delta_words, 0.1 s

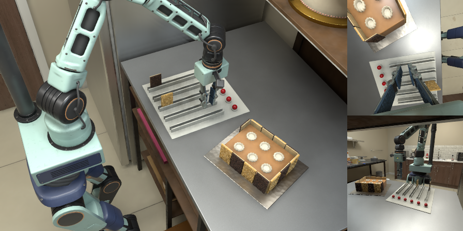R 127 1012 917, 1 100 2, -87 2 -50, 22. Base. Camera 1140, 0 77 64, 100 -1 0

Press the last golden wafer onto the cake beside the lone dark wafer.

R left 41 down 3 away 22 ccw 22 tipleft 1 B500500500
